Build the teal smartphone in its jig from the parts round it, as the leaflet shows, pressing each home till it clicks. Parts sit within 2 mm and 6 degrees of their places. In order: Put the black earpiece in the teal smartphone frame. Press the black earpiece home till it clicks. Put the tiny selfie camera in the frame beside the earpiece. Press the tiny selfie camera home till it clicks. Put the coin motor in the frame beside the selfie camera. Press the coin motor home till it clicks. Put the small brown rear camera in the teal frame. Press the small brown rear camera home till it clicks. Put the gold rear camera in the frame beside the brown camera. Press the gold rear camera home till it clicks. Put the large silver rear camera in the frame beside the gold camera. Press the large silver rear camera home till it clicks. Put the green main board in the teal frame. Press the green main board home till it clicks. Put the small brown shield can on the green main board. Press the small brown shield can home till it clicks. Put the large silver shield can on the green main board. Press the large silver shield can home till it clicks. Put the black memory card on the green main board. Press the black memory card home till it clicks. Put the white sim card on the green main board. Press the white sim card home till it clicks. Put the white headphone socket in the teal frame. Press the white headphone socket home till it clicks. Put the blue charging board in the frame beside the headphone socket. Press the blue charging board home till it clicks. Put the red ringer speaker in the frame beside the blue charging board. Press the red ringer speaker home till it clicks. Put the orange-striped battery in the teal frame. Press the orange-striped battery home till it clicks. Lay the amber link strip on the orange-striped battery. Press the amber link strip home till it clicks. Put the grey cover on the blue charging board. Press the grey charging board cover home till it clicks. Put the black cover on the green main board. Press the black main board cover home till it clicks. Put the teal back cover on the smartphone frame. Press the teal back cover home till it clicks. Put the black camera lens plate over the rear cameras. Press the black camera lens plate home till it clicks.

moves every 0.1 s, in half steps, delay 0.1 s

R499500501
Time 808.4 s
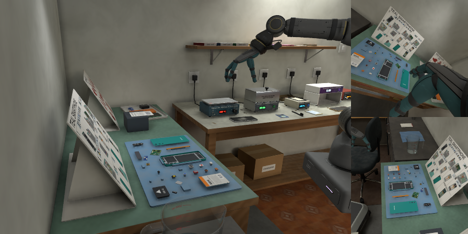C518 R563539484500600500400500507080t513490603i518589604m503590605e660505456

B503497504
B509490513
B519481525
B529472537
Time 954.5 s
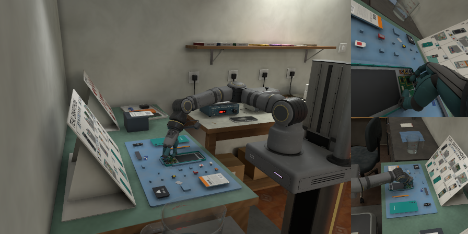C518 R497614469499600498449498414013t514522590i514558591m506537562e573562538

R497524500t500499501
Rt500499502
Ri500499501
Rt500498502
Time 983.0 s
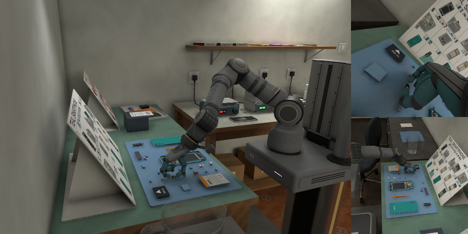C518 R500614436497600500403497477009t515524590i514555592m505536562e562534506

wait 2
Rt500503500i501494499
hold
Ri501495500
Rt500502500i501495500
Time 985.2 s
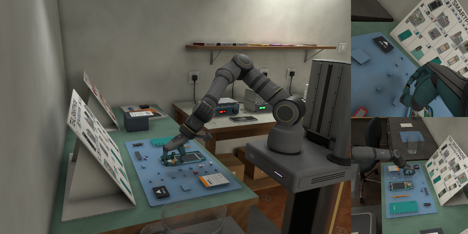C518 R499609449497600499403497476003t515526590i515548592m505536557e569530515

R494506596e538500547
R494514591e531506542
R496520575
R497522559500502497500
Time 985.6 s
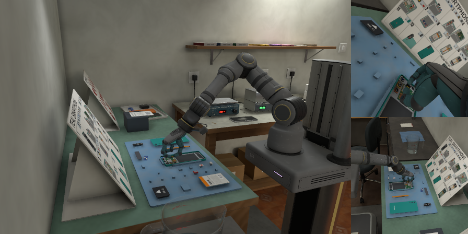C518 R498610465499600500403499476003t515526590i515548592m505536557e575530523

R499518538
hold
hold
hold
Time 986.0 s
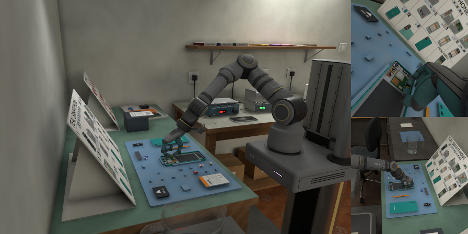C518 R498613473500600499403500476003t515526590i515548592m505536557e577531527

R499500501
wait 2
R500504500
R500506500503500500500
R500508500
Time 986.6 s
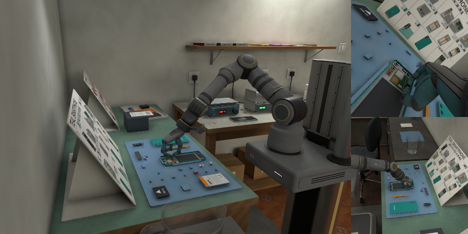C518 R498613473500600500403500477003t515526590i515548592m505536557e577531527

R500508500
R500506500500500500500
hold
hold
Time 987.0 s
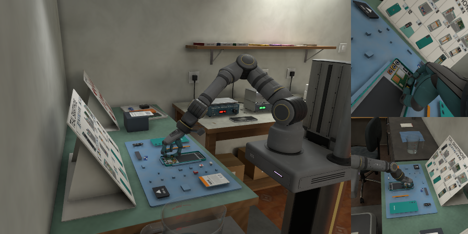C518 R498614473500600501403500477003t515526590i515548592m505536557e577531526

hold
Rt500502500i500499500
Rt500499500i500499500
Ri500501500
Rt500498500i500502500
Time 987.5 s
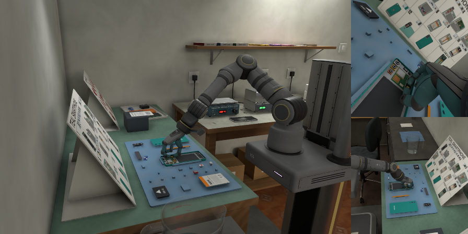C518 R498614473500600500403500477003t514526590i515548592m505536557e577531526

Rt500497500i500503500
Ri500504500
Rt500499500i499504500
hold
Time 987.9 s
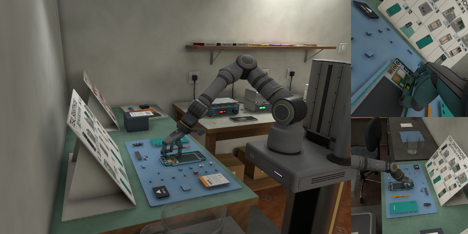C518 R498614473500600500403500477007t514523590i515551591m505536557e577531526

R499494501t500501500
R500482500i500502500m500500502
R504476504501496499500m500500503
R514478511501488496500m500500504
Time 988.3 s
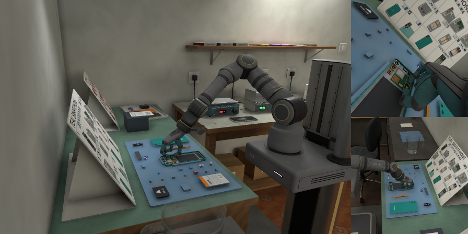C518 R498613473500600500403500477008t514524590i515554591m505536558e577531526

R521486518501484493500
R523492520503484492500m500500502
R517496514501488493500
hold
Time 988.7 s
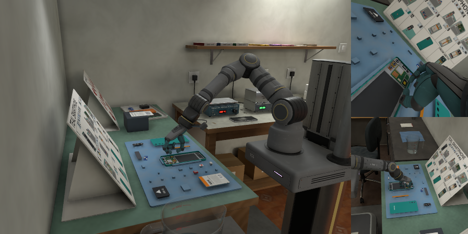C518 R501611476503600502405504469008t514524590i515554591m505536561e580530529

hold
R500500503
hold
hold
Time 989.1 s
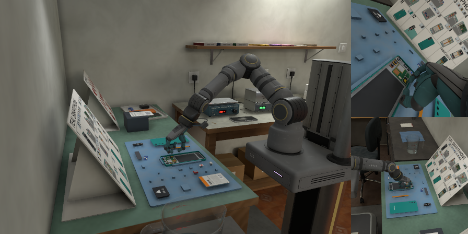C518 R502611477505600502406505467008t514524590i515554591m505536562e581531530

R501506496t500499500i500501500
R504510490
R504514490
R501514493500502500500
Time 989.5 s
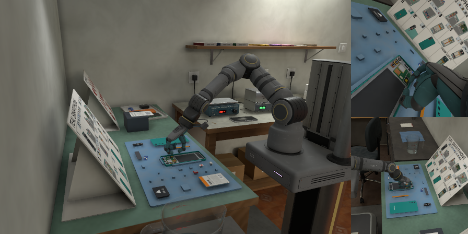C518 R503612476505600502406505467009t514524590i515555591m505536562e581531530

R500514497
R499516499
R500516500
R500514500
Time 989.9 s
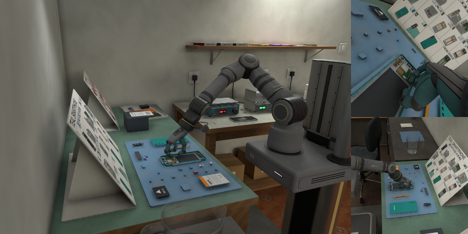C518 R503614475505600502405505468009t514524590i515555591m505536562e580531529

R500512500i499501501e494510506
R500512500e496512507
Re496510504
hold
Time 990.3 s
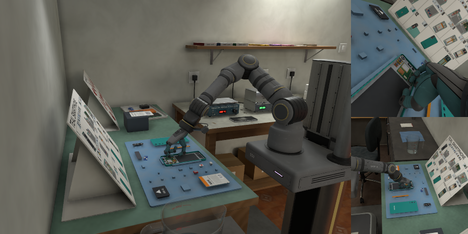C518 R503615475504600502405504468009t514524590i515554590m505536562e579532529

Ri499503503
R501510501i499503504
hold
Ri499504504
R501500501t500501500i499501502
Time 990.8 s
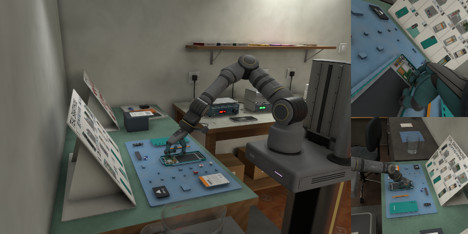C518 R503615475504600502405504468009t514524590i515554590m505536562e579532529

R500482500t501507498i501495499m500500499
R504470496500510500500t502513495i502489496m500500497
R511462489500528503500t502517492i503485492
R527466479500552503500t499496502i499503502m500500502e514440449
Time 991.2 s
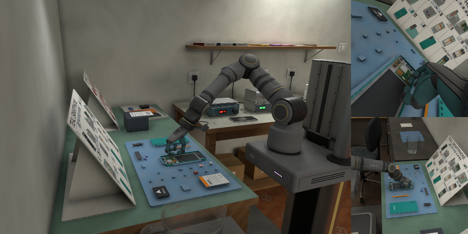C518 R503612475504600501405504470000t516532588i516548588m505536560e580531529

R538472467500574503500t499491503m500500502e508434429
R547480462500592503500t499490504e498442419
R551488460500602506500m500501501e486456412
R552494459501606507500e470474414
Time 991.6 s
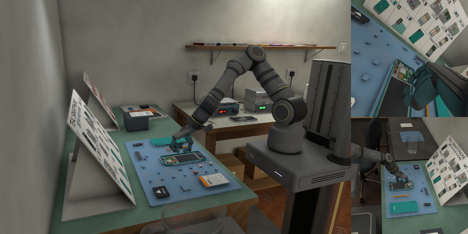C518 R509608470503600500401503510005t515526590i515553591m505536561e582521520

R554496457503608506500i500501500e456490417
R554500457504606504500e446506418
R555502456504606504500e438520421
R554508457506602503500e436530425
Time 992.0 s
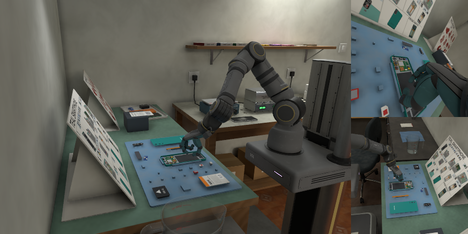C518 R517607463500600500423500564008t515525590i515554592m505537562e577518506

R551510460504598501500e439536431
R542512466504582499500e450536442
R534512474503564500500e463532458
R521510484503540500500
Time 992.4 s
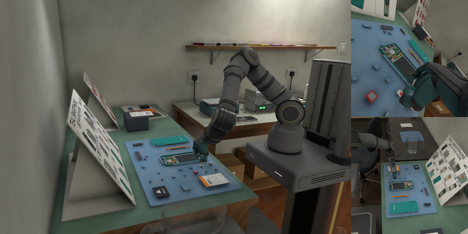C518 R525609457499600502464497593008t515525590i515554592m505537562e567523495

R511506491503522500500
hold
hold
hold
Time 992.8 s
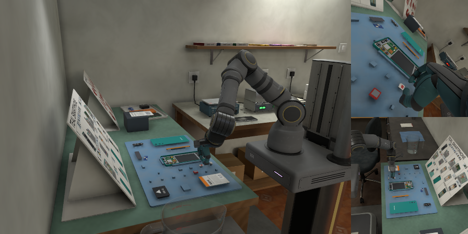C518 R527610456499600504477496597008t515525590i515554592m505537562e564526491

R499498501499482499500
R497500500499464499500
R496498501500438500500
R496500501499418501500e540466534
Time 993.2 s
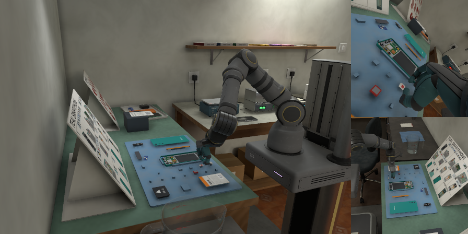C518 R527610456499600504467496594008t515525590i515554592m505537562e565525492

R496498501499406501500
R497498503499402499500e555462552
R497498503499400499500
R497500503499400499500e561470558
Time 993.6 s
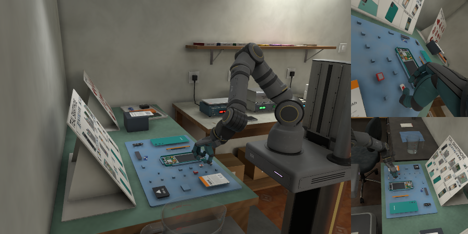C518 R526610456498600502425497567008t515525590i515554592m505537562e572519498

R494500503500398500500
R494500503500400500500
R496498501500406500500e551496562
R496498501499414499500
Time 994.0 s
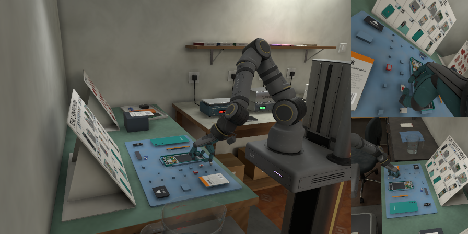C518 R525610456498600501401497517008t515525590i515554592m505537562e582515507

R496498501499432499500
R496500501497452500500
R497500500499472501500
R499500501
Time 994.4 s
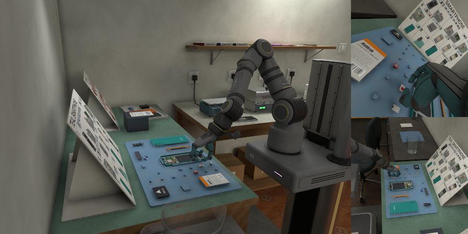C518 R525610456498600500402498480008t515525590i515554592m505537562e587516515

hold
hold
hold
R499508499
R500516494
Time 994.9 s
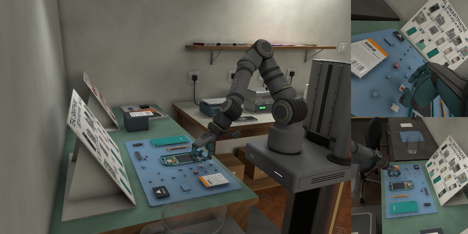C518 R525610456497600499403497476008t515525590i515554592m505537562e588516516

R500520494
R499520496
R499516499
R499512501
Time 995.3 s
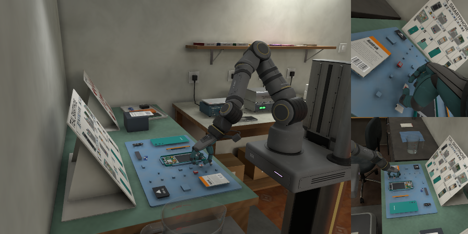C518 R525613456497600499403497476008t515525590i515554592m505537562e585517516

hold
hold
hold
R499500499
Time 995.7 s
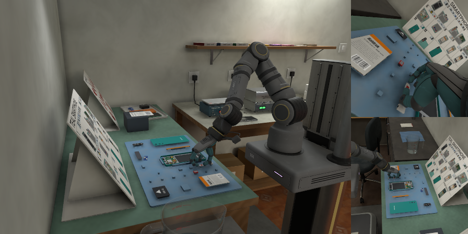C518 R525614456497600499403497477008t515525590i515554592m505537562e584518517

hold
hold
hold
Rt500505500i500495500
hold
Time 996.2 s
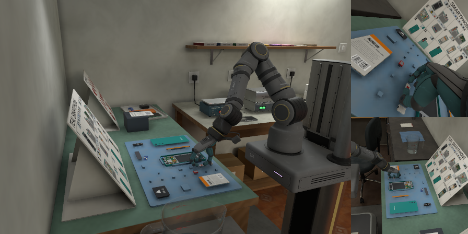C518 R525614455497600499403497477008t515525590i515554592m505537562e583519516

hold
Rt500498500i500499500
Rt500500498i500497498m500500499
Rm500500497
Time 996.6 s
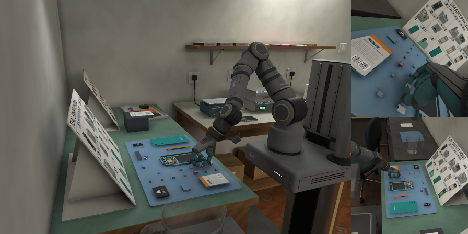C518 R525614455497600499403497476004t515527591i515551592m505537562e584518516

R500500500500500497500t500502499
R500498500m500500497
R500496500i500498500m500500497
R499494501
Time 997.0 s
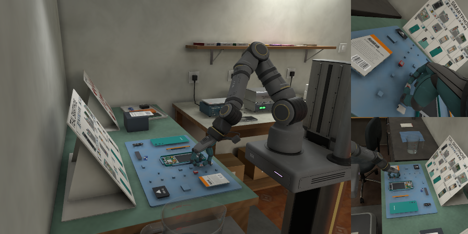C518 R525614455499600499403498476004t514527590i515550591m505537559e584518516

R499492501
R499486501i500497499m500500499
R490482504
R473478513
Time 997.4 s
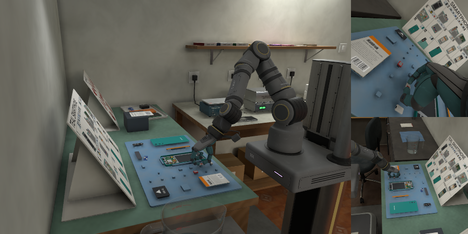C518 R525612456499600499403499476004t514527590i515550592m505537557e585518516

R451480527
R427484540
R411490547501500499500
R401494551
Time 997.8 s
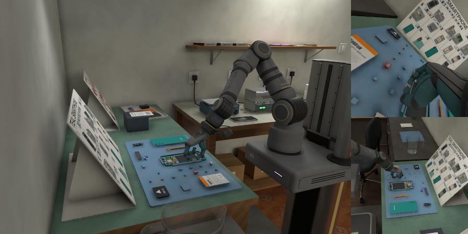C518 R517609460499600499403499476003t514527590i515549592m505537557e586517516

R397502552501500499500
R398512554
R410520548e452556526
R432524537501500499500
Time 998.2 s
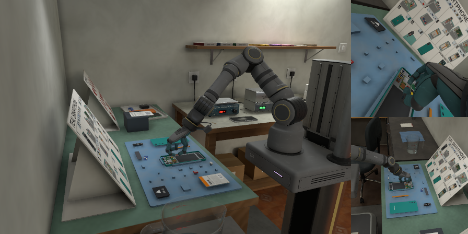C518 R501610468500600500403500476003t514527590i515549592m505537557e580523519

R456520524
R479512513500500500500
Rt501503499
hold
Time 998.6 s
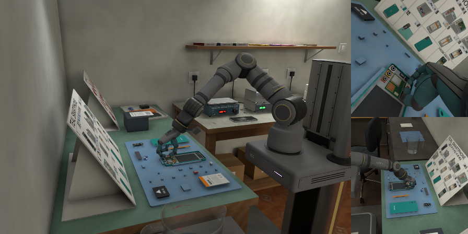C518 R494613472501600500403501476003t514527590i515549592m505537557e574530522

hold
hold
R499502499
hold
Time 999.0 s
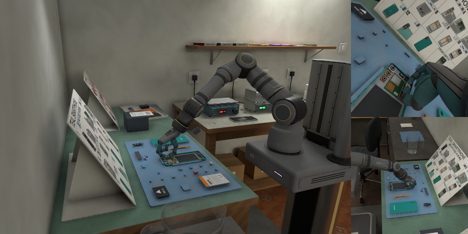C518 R494613472500600500403500476003t515527590i515549592m505537557e574530522

R499504499
R500504500
R500504500
hold
